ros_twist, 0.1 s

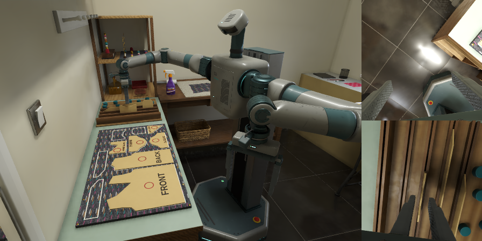R 528 -571 111, 0 1 -100, -19 -98 -1, 29. L 334 511 173, 0 0 -100, 57 -82 0, 128. Base. Camera 760 949 679, -35 -83 -44, -92 39 -1

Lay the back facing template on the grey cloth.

right_twist: {linear: {x: 0.000, y: 0.000, z: 0.000}, angular: {x: 0.00, y: 0.00, z: 0.00}}
right_gripper: {position: 0.029}
left_twist: {linear: {x: 0.000, y: 0.000, z: 0.000}, angular: {x: 0.00, y: 0.00, z: 0.00}}
left_gripper: {position: 0.128}
cmd_vel: {linear: {x: 0.000, y: 0.000}, angular: {z: 0.00}}
